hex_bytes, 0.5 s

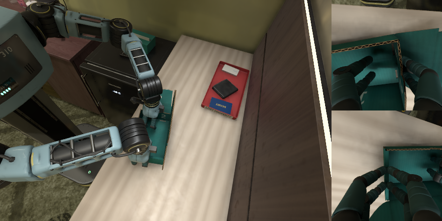R -57 586 179, 2 100 9, 14 -9 99, 0, tips 19 -6 131, 19 8 132, -19 7 131, -19 -7 131. L -28 641 356, 2 100 -2, 32 1 95, 51, tips 19 33 131, 19 -35 131, -19 -32 131, -19 41 131. Base. Camera 1534, 4 84 54, 100 -4 0

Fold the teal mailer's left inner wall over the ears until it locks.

8107F78CE800800800FFF80184F7D98007B07CA8007B57CB8008467CD81A8615E78008008009738007F47FF8008008008008008008007BC7FD800800800
